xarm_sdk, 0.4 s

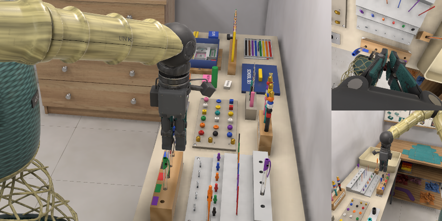R 590 -254 160, 1 1 -100, -12 -99 -1, 9. Camera 598 -1084 744, -3 85 -52, 100 3 0
arm.set_servo_cartesian([589.6, -253.8, 159.6, -179.3, -0.4, -6.6])
arm.set_gripper_position(65)

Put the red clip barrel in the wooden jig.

arm.set_servo_cartesian([588.5, -257.4, 143.2, -179.1, -0.8, -19.6])
arm.set_gripper_position(0)
